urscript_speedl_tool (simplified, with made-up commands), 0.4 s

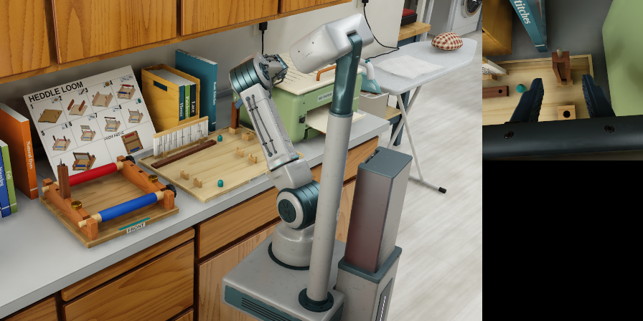R 49 876 2071, -44 79 44, 71 0 71, 45. Base. Camera 1017, 2 47 88, 100 -5 0

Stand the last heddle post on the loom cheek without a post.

speedl(in_tool([-0.002, -0.002, 0.061, -0.01, 0.00, 0.02]), a=5)
rq_move(150)
set_base([0.000, 0.000, 0.000])
